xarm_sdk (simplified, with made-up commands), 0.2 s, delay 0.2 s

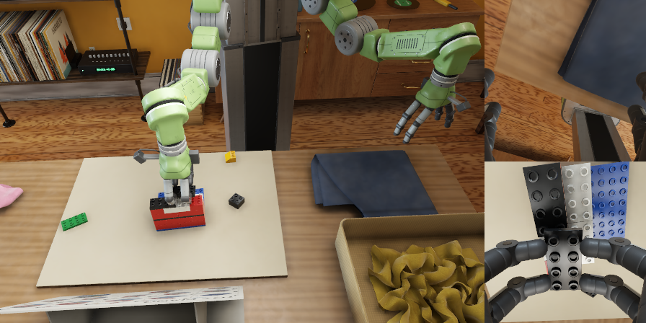R 479 -353 127, -1 0 -100, -98 21 1, 26, tips 18 -22 130, 18 20 130, -18 20 130, -18 -21 130. L 427 327 143, 0 0 -100, 20 -98 0, 126, tips 18 74 147, 18 -74 147, -18 -74 147, -18 74 147. Base. Camera 1099 -332 824, -69 15 -71, 23 97 -2
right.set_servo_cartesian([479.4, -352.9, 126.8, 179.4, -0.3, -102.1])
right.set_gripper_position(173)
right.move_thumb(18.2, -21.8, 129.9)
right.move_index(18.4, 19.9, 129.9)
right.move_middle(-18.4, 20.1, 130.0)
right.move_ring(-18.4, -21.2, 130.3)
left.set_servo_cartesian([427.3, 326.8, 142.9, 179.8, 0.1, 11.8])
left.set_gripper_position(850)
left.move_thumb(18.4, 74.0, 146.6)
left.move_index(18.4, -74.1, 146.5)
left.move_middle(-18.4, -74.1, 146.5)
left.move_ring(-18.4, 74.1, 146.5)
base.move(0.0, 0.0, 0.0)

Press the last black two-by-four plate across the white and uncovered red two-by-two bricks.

right.set_servo_cartesian([489.8, -339.6, 121.6, 180.1, -0.3, -96.7])
right.set_gripper_position(74)
right.move_thumb(18.1, -16.8, 127.1)
right.move_index(18.4, 10.0, 125.0)
right.move_middle(-18.4, 10.1, 125.0)
right.move_ring(-18.4, -9.2, 124.4)
left.set_servo_cartesian([427.0, 326.7, 143.1, 179.8, 0.2, 11.8])
